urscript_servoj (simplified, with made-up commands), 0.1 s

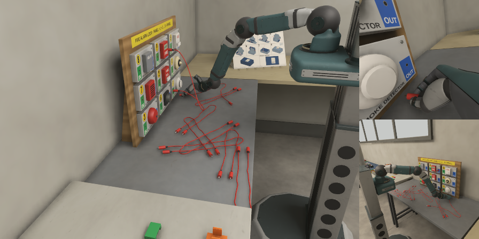R joints 24 92 63 -37 68, 740 -256 812, 77 27 -58, 32 -95 -2, 1, tips 16 36 124, 17 58 126, 6 44 70. Torso joints 796. Base. Camera 155 1236 1442, 34 -83 -45, -93 -36 -4
servoj([0.4104, 1.6049, 1.1049, -0.6393, 1.1843])
rq_move(253)
set_thumb([0.016, 0.036, 0.124])
set_index([0.017, 0.058, 0.126])
set_middle([0.006, 0.044, 0.070])
set_torso([0.796])
set_base([0.000, 0.000, 0.0000])

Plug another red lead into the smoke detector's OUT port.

servoj([0.4103, 1.6039, 1.1077, -0.6370, 1.1840])
rq_move(255)
set_thumb([0.017, 0.052, 0.118])
set_index([0.019, 0.042, 0.120])
set_middle([0.006, 0.044, 0.068])
set_base([0.000, 0.000, 0.0005])
